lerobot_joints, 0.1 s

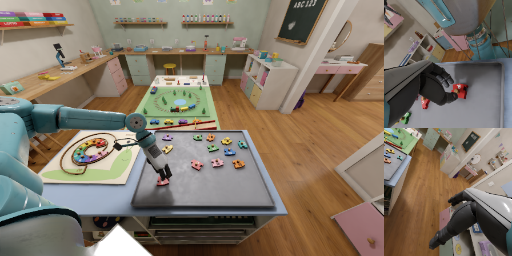R joints 87 122 -43 121 111 -78 8, 311 -480 352, 0 0 -100, 100 0 0, 96, tips 15 -12 123, 21 106 124, 4 106 125. L joints 100 80 -112 120 117 -56 -77, 348 282 59, 0 0 -100, 18 98 0, 24, tips 15 -27 124, 24 -66 126, 7 -66 126. Torso joints 227. Base. Head 29 41. Camera 175 42 530, 66 37 -65, 49 -87 0
{"right_j1.pos": 87.4, "right_j2.pos": 121.9, "right_j3.pos": -43.4, "right_j4.pos": 121.5, "right_j5.pos": 111.2, "right_j6.pos": -77.8, "right_j7.pos": 7.8, "right_grip.pos": 100, "right_thumb_x.pos": 15.0, "right_thumb_y.pos": -12.0, "right_thumb_z.pos": 123.1, "right_index_x.pos": 21.2, "right_index_y.pos": 105.6, "right_index_z.pos": 124.3, "right_middle_x.pos": 4.0, "right_middle_y.pos": 106.3, "right_middle_z.pos": 125.3, "left_j1.pos": 100.2, "left_j2.pos": 80.2, "left_j3.pos": -111.5, "left_j4.pos": 119.6, "left_j5.pos": 116.5, "left_j6.pos": -55.9, "left_j7.pos": -76.9, "left_grip.pos": 25, "left_thumb_x.pos": 15.4, "left_thumb_y.pos": -27.4, "left_thumb_z.pos": 124.4, "left_index_x.pos": 24.4, "left_index_y.pos": -65.6, "left_index_z.pos": 125.7, "left_middle_x.pos": 6.8, "left_middle_y.pos": -66.3, "left_middle_z.pos": 125.5, "t1.pos": 227.4, "forward.pos": 0.0, "left.pos": 0.0, "turn_left.pos": 0.0, "pan.pos": 29.5, "tilt.pos": 40.7}

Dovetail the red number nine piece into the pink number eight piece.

{"right_j1.pos": 87.4, "right_j2.pos": 121.9, "right_j3.pos": -43.3, "right_j4.pos": 121.5, "right_j5.pos": 111.2, "right_j6.pos": -77.8, "right_j7.pos": 7.9, "right_grip.pos": 100, "right_thumb_x.pos": 15.0, "right_thumb_y.pos": -12.0, "right_thumb_z.pos": 123.1, "right_index_x.pos": 21.2, "right_index_y.pos": 105.6, "right_index_z.pos": 124.3, "right_middle_x.pos": 4.0, "right_middle_y.pos": 106.3, "right_middle_z.pos": 125.3, "left_j1.pos": 99.0, "left_j2.pos": 79.6, "left_j3.pos": -112.0, "left_j4.pos": 118.9, "left_j5.pos": 116.3, "left_j6.pos": -54.6, "left_j7.pos": -77.9, "left_grip.pos": 17, "left_thumb_x.pos": 15.4, "left_thumb_y.pos": -33.4, "left_thumb_z.pos": 124.4, "left_index_x.pos": 23.4, "left_index_y.pos": -59.6, "left_index_z.pos": 125.7, "left_middle_x.pos": 6.8, "left_middle_y.pos": -60.3, "left_middle_z.pos": 125.5, "t1.pos": 227.3, "forward.pos": 0.0, "left.pos": 0.2, "turn_left.pos": 0.0, "pan.pos": 29.4, "tilt.pos": 40.7}
